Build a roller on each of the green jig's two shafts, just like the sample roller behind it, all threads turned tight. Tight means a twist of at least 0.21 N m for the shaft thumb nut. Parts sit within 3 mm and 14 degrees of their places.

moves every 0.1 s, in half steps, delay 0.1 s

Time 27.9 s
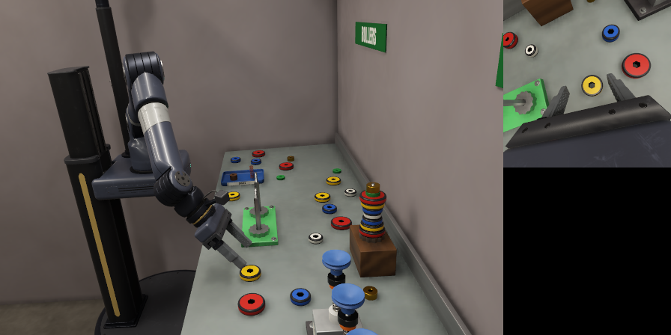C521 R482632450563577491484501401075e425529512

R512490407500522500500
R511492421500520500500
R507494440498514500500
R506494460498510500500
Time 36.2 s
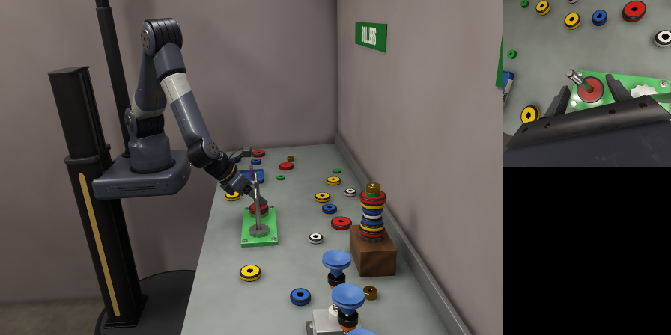C521 R492627520559577525538500408071e434507537

R498396504500492500505
R501394510500492500500
R504396520500490500500
R510408541500486500500
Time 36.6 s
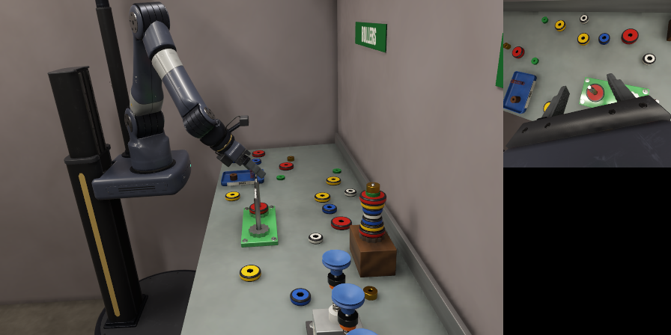C521 R492607520558577527543500410075e424496550

R517426562500484500500
R523458584500482500500
R527488597502480500500
R529516599502482500500
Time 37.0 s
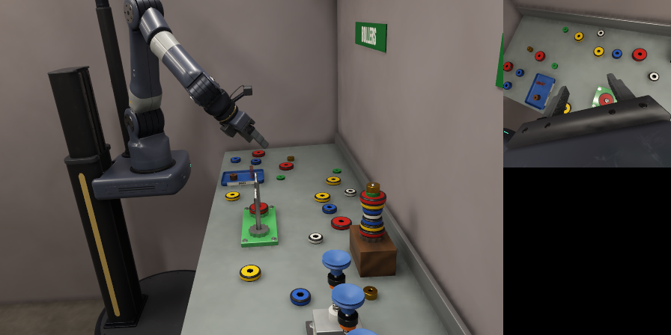C521 R495589533554577534553499415076e419490562

R528534595500484500500
R528544595500484498500
R526546593502486498500
R526548589502486500500
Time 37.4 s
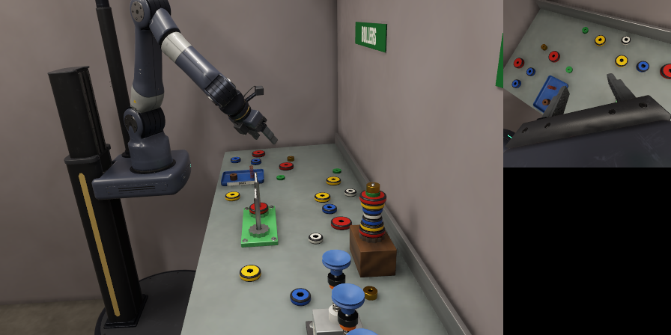C521 R502595555549577541564500423076e424490567

R526548591500486500500
R526548591500486498500
R526546591500486498500
R526548591500486500500
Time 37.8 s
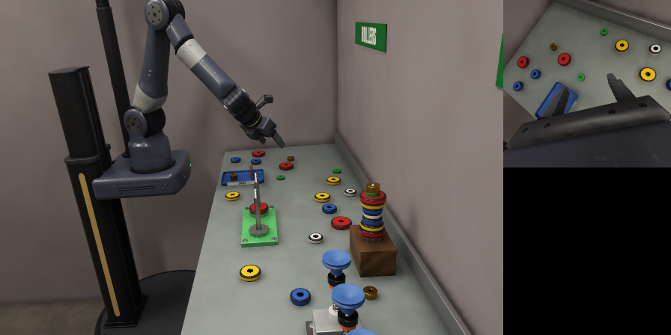C521 R507604572545577545571500429076e434493569

R526546591500486500500
R524546589502486498500
R524546589502486498500
R526546589500486500500
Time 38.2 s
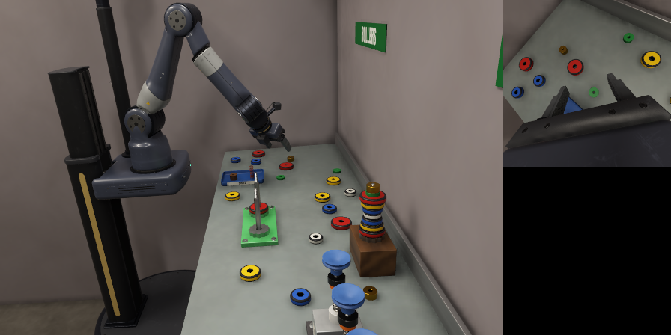C521 R514616595539577551579500439076e447499575

R524544587500488500500
R520536572502490500500
R517530560500490498500
R511520539500494498500
